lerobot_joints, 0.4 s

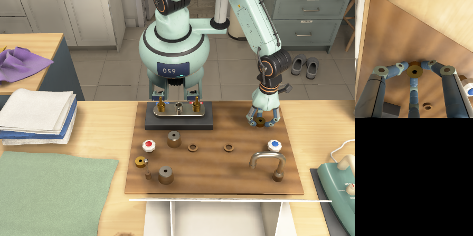R joints -35 39 90 -6 46 43, 434 322 886, -1 -1 -100, 100 -5 -1, 33, tips 0 -22 147, 22 13 147, -22 13 147. Torso joints 276. Base. Camera 1221 68 1738, -68 -3 -73, -2 100 -3
{"j1.pos": -35.4, "j2.pos": 39.1, "j3.pos": 89.8, "j4.pos": -6.3, "j5.pos": 45.5, "j6.pos": 42.8, "grip.pos": 23, "thumb_x.pos": 0.0, "thumb_y.pos": -22.5, "thumb_z.pos": 147.4, "index_x.pos": 22.4, "index_y.pos": 13.0, "index_z.pos": 147.0, "middle_x.pos": -21.9, "middle_y.pos": 12.7, "middle_z.pos": 147.1, "t1.pos": 276.2, "forward.pos": 0.0, "left.pos": 0.0, "turn_left.pos": 0.0}

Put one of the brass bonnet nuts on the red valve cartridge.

{"j1.pos": -34.3, "j2.pos": 32.1, "j3.pos": 92.2, "j4.pos": -5.8, "j5.pos": 49.8, "j6.pos": 35.2, "grip.pos": 10, "thumb_x.pos": 0.0, "thumb_y.pos": -5.4, "thumb_z.pos": 139.3, "index_x.pos": 1.7, "index_y.pos": 1.4, "index_z.pos": 136.4, "middle_x.pos": -1.5, "middle_y.pos": 1.0, "middle_z.pos": 136.2, "t1.pos": 276.3, "forward.pos": 0.0, "left.pos": 0.0, "turn_left.pos": 0.0}
